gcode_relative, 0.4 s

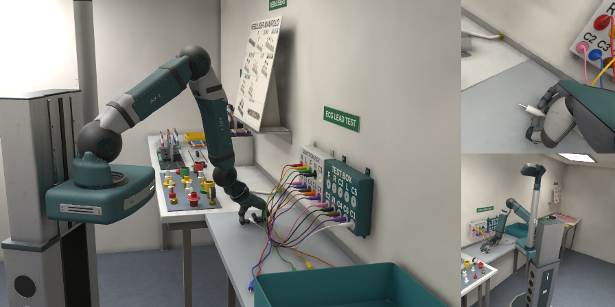R 399 382 -4, -11 21 -97, 89 46 0, 11, tips 17 29 107, 18 66 108, 7 43 74. Base. Camera 652 -1091 575, -21 95 -22, 98 22 0

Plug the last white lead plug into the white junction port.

G91 G1 X0.3 Y0.5 Z-0.8 A0.0 B0.0 C0.0 S4.0
M100 (thumb) 0.1 5.2 -0.9
M100 (index) 0.0 -5.0 -0.1
